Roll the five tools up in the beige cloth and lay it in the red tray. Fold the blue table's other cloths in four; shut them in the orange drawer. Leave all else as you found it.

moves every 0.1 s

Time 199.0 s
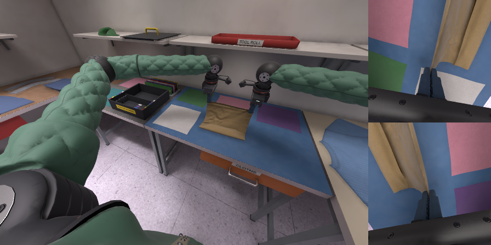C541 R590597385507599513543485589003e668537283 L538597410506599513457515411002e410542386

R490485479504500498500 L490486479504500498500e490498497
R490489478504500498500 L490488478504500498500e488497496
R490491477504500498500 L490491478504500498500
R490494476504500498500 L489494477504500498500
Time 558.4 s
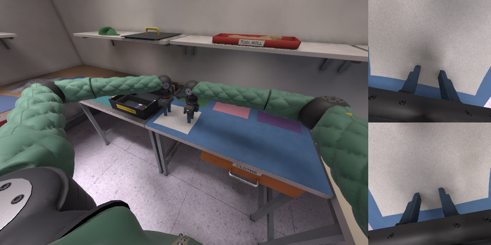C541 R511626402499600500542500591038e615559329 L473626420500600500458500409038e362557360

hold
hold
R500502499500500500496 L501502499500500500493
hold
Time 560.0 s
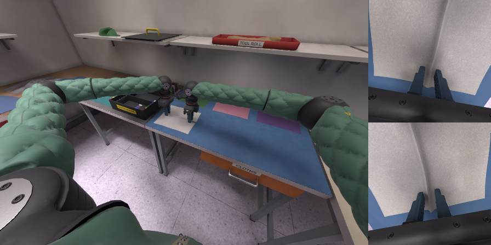C541 R511627402500600500542500591022e614559330 L473627420500600500458500409021e362558361

hold
hold
R501502499500500500496 L500502498500500500494
hold
R500502498500500500497
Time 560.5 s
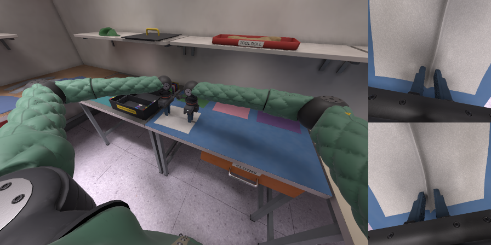C541 R511627403500600500543500591019e614559330 L473627420500600500458500409016e362558361

hold
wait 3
R500499499 L500498499
hold
hold
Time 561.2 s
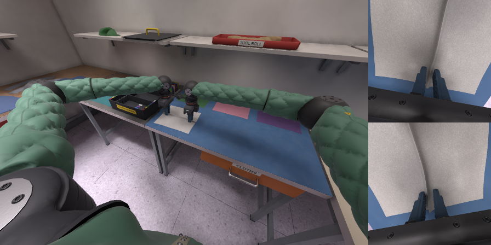C541 R511627402500600500543500591016e614559330 L473627420500600500458500409015e362558360

hold
hold
R500500499500500500496 L501500499500500500495
L501500499500500500493
hold
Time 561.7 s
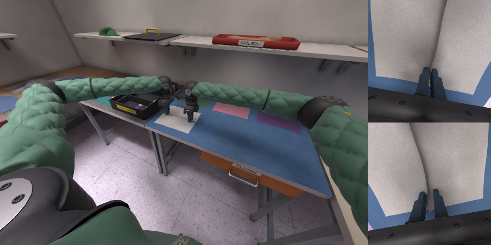C541 R511627402500600500543500590012e614559330 L473627420500600500458500409006e362558360

L500500499500500500497
R500501498500500500497
L500500499500500500506
R500501498500500500497
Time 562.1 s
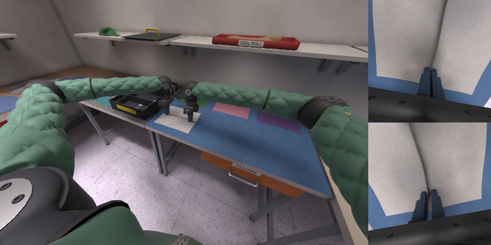C541 R511627402500600500543500590004e614559330 L473627420501600500458500409005e362558360

hold
R501501499500500500504
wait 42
R501501499500500500497 L500500499500500500495
hold
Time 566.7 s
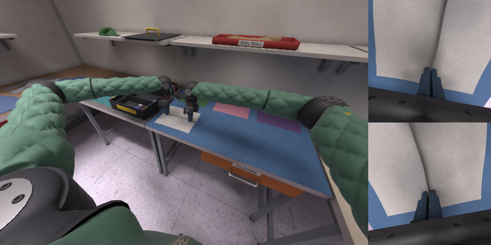C541 R511627402500600500543500591003e614559330 L473627420501600500458500409002e362558361

hold
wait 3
R501495500501500500505 L501495499501500500500
R501488500502500499500 L501488499502500500500
R501480500503500499500 L501480499503500499500
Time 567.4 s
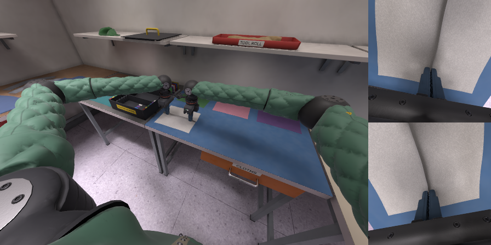C541 R511625402500600501543499591002e615558329 L473625420501600501458501409002e361557360

R501474499504500498500 L501474499504500498500
R501473499504500498500 L501473500504500498500
R501473500505500498500e496484502 L501472501504500498500e502499501
R502474501506500497500 L502473502506500498500e498494499
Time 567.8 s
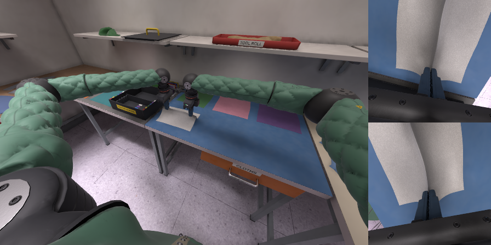C541 R511615403503600507542492590002e615551329 L473615421504600507458507410002e359555358

R502473502508500496500 L502474503508500497500e496493496
R502473503510500495500 L503472504510500495500e494495495
R502472504511500495500 L503473504511500494500e492497493
R503475504510500495500 L503475504511500495500
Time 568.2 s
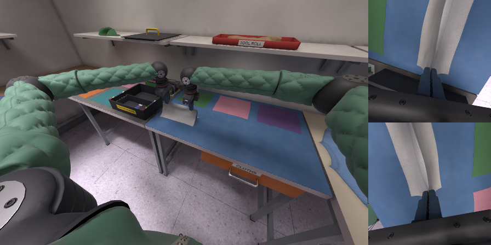C541 R512604404509597520541478588002e616541329 L474604422510598520459522412002e356552355

R503477503509500495500 L503478504510500496500
R502484502507500496500 L502483503507500497500
R501488501505500498500 L502487501505500497500
R501493500503500499500 L501493500
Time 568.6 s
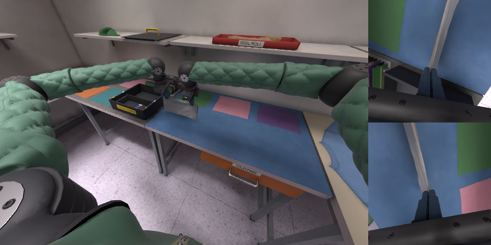C541 R513597406515594530540466585002e615535328 L475597424515594530460534415002e353551353

L501497499
hold
hold
hold
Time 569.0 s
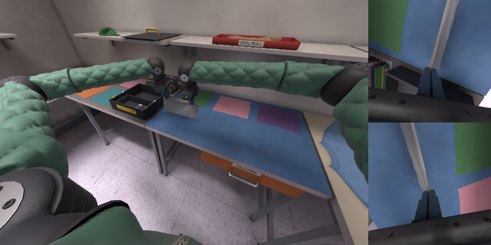C541 R513597406515594531540465585002e615534328 L475597424515594531460534415002e353551353

hold
hold
hold
hold
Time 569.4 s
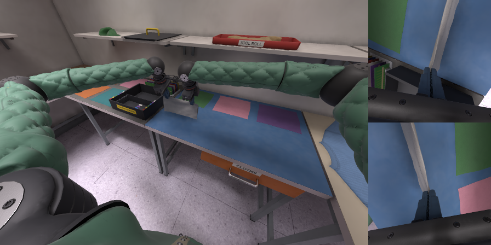C541 R513597406515594531540465585002e615534328 L475597424515594531460534415002e353551353

hold
hold
hold
hold
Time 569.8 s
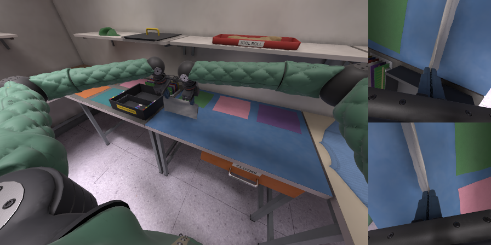C541 R513597406515594531540465585002e615534328 L475597424515594531460534415002e353551353

hold
R499503496502500500500 L499502496502500500500
R498507492503500499500 L498507492503500499500
R496512488504500498500 L496511488505500498500
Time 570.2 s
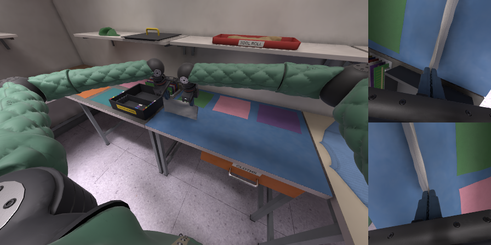C541 R512599405516593533540463584002e616535328 L474599423515593533461536416002e352552351

R495514485505500497500 L495514486506500497500
R494516484506500497500 L494516485506500497500
R494515484506500497500e495505503 L494515484505500497500
R495515484505500497500e492503504 L495514483505500497500
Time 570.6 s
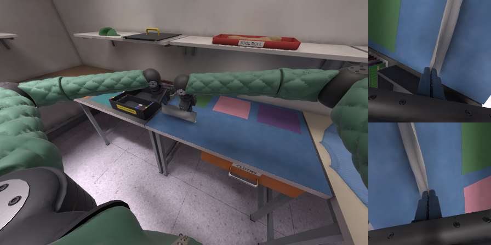C541 R510605399519589540538455581002e615536329 L472605417519590540462545419002e346554345

R495515484505500498500 L495514483505500497500
R494515482505500498500 L494515483505500498500
R494514482505500497500 L493515482505500498500
R494513482505500497500 L494513482506501497500
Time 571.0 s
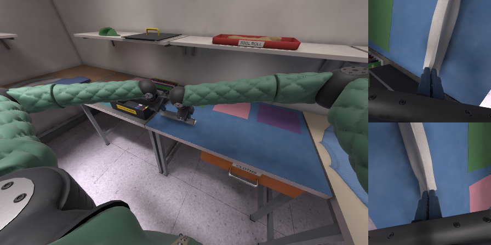C541 R508612392523585547536448577002e613537330 L469612410522586547464552422002e340556338

R493514482505500498500 L494513482505500497500
R493514482505500498500 L494513482505500498500
R494513482505500497500 L494513482505500498500
R494511481504500498500 L494512481504500498500
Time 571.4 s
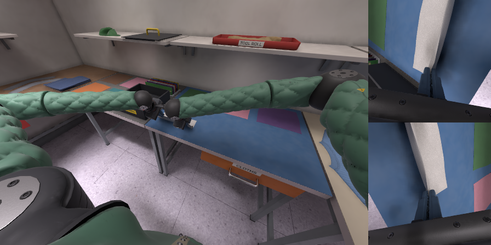C541 R505618385526581553534441573002e610540332 L467618404526581553466559427002e336557332

R493511480504500498500 L492511480504500498500
R494510481503500498500e489505505 L493509481504500498500
R494508484503500499500e487505505 L494508484503500499500
R496506487502500499500 L496506487502500499500
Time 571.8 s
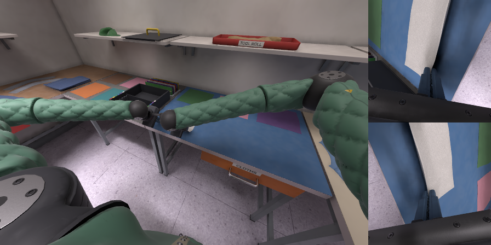C541 R502623378527577557533437570002e606541334 L464623396528577557468563430002e332557325

R498504491501500499500 L498504491
R499501495 L499501495
L500498498501500500500
hold
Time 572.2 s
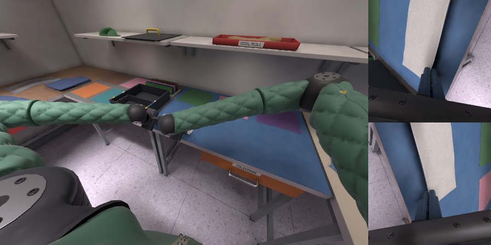C541 R501625376528577558532436570002e605542334 L463625394528577558468564430002e331557324

R500498499501500500500
hold
hold
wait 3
L500499500
